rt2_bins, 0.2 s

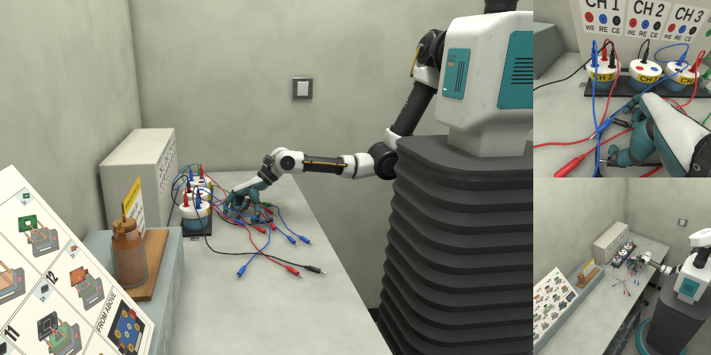R 555 -234 10, 18 45 -88, 93 -37 0, 43, tips 15 7 119, 15 87 120, 6 43 75, -10 40 66, -21 39 59. Base. Camera 598 842 512, -11 -94 -33, -99 11 0

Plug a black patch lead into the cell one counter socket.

0 125 130 127 128 128 128 161 130 134 128 129 123 129 128 128 127 128 128 127 128 128 128 128 128 128
